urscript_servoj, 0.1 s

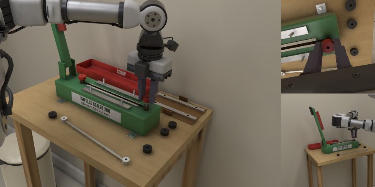R joints -48 98 88 113 82 89 -57, 688 -73 102, 0 0 -100, -15 -99 0, 23. Torso joints 597. Base. Camera 76 -327 487, 79 36 -49, 43 -90 5
servoj([-0.8319, 1.7090, 1.5341, 1.9743, 1.4328, 1.5494, -0.9970])
rq_move(201)
set_torso([0.597])
set_base([0.000, 0.000, 0.0000])

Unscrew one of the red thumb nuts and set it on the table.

servoj([-0.8280, 1.7158, 1.5149, 1.9691, 1.4156, 1.5673, -0.8841])
rq_move(255)
set_base([0.000, 0.000, 0.0001])
